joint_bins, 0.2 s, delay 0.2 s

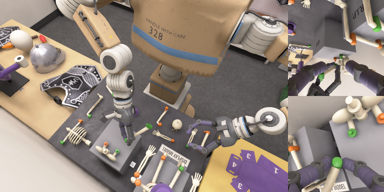R joints 114 -6 -124 88 -37 -5 -54, 489 47 206, 45 33 -83, -34 -79 -51, 10, tips 0 -12 145, 0 15 146. L joints 92 81 -92 131 -39 6 -7, 378 242 251, 40 -65 -65, 85 53 0, 27, tips 0 22 146, 0 -22 147. Torso joints 523. Base. Camera 610 195 832, -43 -27 -86, -52 85 0

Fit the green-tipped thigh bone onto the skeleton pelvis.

122 122 132 119 112 116 83 0 128 128 128 128 128 128 128 128 128 128 128 128 128 56 128 128 128 128 128 128 129 128 128 128
